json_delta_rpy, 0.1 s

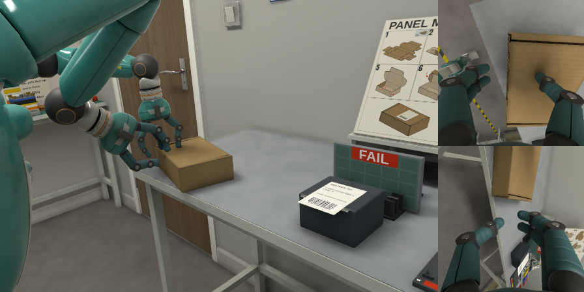R 421 -26 934, 77 0 -64, 64 -1 77, 22, tips 0 -20 145, 12 19 147, -12 19 147. L 539 158 880, 5 -2 -100, 96 -28 5, 77, tips 0 50 145, 12 -43 147, -12 -44 146. Base. Camera 28 -726 1192, 60 74 -31, 75 -65 -9

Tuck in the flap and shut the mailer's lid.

{"right": {"grip": 0.18}, "left": {"grip": 0.48, "thumb": {"thumb_x": 0.0, "thumb_y": -3.4, "thumb_z": 0.7}}}
